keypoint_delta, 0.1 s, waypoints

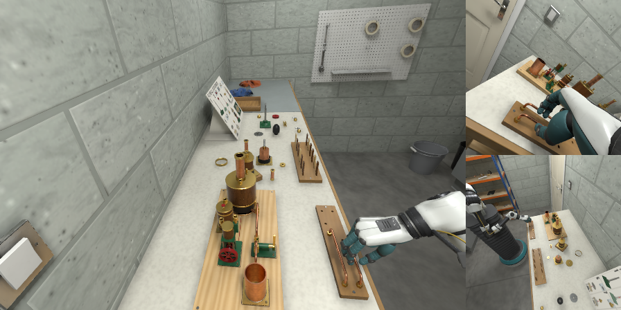R 277 531 342, -27 96 3, -96 -27 11, 17, tips 15 31 124, 24 63 125, 7 63 125, -9 40 66, -21 39 59. Base. Camera 592, -3 52 85, 100 6 0

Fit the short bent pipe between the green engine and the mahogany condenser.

R503509500495499500504501499t500504500i500498500m500498500r500500499l500500499 B500499500
